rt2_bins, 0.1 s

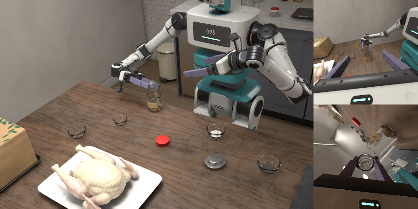R 446 -134 128, 7 100 -3, -88 5 -48, 65. L 441 123 291, 0 -92 -38, -100 1 -2, 128. Base. Camera 1397 788 892, -61 -58 -55, -64 76 -10

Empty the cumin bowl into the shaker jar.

0 128 128 130 136 130 126 138 128 128 128 128 128 128 0 128 128 128
